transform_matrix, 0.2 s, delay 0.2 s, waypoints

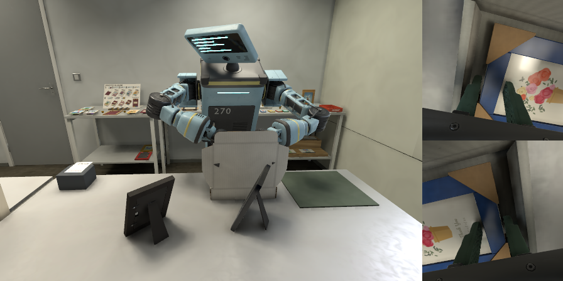R 476 -94 31, -2 1 -100, 0 -100 -1, 33. L 478 89 32, 1 -1 -100, 0 -100 1, 33. Base. Camera 1368 -174 536, -95 4 -32, 5 100 0
right matrix: 1.000 -0.002 -0.017 0.476 -0.002 -1.000 0.005 -0.094 -0.017 -0.005 -1.000 0.031; gripper: 0.033
left matrix: 1.000 0.000 0.012 0.478 0.000 -1.000 -0.006 0.089 0.012 0.006 -1.000 0.032; gripper: 0.033
base: 0.000 0.000 0.000

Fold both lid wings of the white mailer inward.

right matrix: 1.000 0.007 -0.019 0.477 0.007 -1.000 0.002 -0.095 -0.019 -0.002 -1.000 0.069
left matrix: 1.000 0.006 0.003 0.478 0.006 -1.000 -0.005 0.089 0.003 0.005 -1.000 0.069
